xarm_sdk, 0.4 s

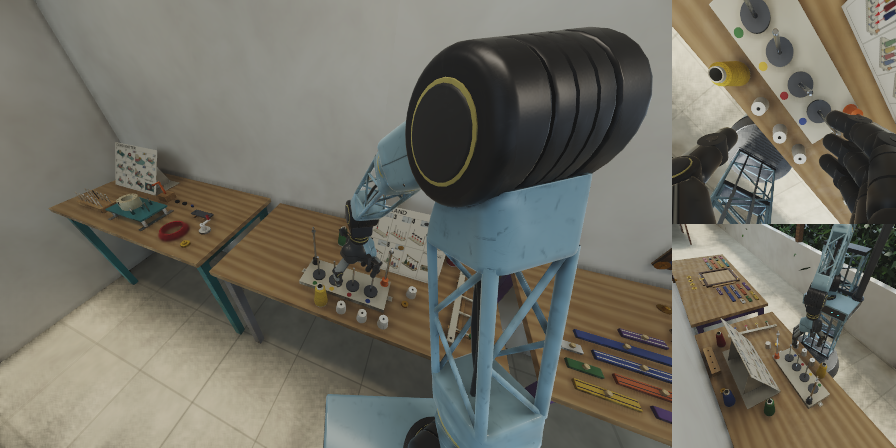R 541 154 168, 1 1 -100, 53 -85 0, 104, tips 0 -69 176, 30 58 178, 0 58 178, -30 58 178. Base. Camera 26 206 827, 77 3 -64, 3 -100 0
arm.set_servo_cartesian([541.4, 154.0, 168.1, -179.7, -0.6, 31.7])
arm.set_gripper_position(581)
arm.move_thumb(0.0, -68.9, 176.3)
arm.move_index(30.3, 58.2, 177.9)
arm.move_middle(0.0, 58.5, 178.0)
arm.move_ring(-30.3, 58.1, 177.9)
base.move(0.0, 0.0, 0.0)

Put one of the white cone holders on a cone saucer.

arm.set_servo_cartesian([474.2, 70.2, 144.8, -179.5, -0.1, 23.2])
arm.set_gripper_position(408)
arm.move_thumb(0.0, -53.8, 175.8)
arm.move_index(30.3, 39.7, 177.9)
arm.move_middle(0.0, 40.4, 178.0)
arm.move_ring(-30.3, 39.4, 178.0)
